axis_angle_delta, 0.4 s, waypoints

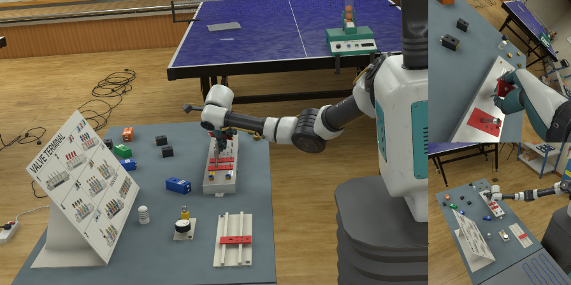R 465 -674 55, 0 -1 -100, 0 -100 1, 5, tips 16 39 121, 23 59 124, 6 59 124, -10 43 55, -22 41 51. Base. Camera 301 1172 795, 9 -93 -36, -99 -7 -9

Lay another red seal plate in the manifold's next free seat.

position: 0.1 -0.1 -0.2; rotation: -0.73 0.68 -0.03 0.1; gripper: 0.0; thumb: 0.1 0.9 -0.3; index: -0.1 -0.8 -0.1; middle: 0.0 -0.6 -0.1; ring: 0.0 0.0 0.0; little: 0.1 -0.1 0.1
base: 0.0 0.0 0.0
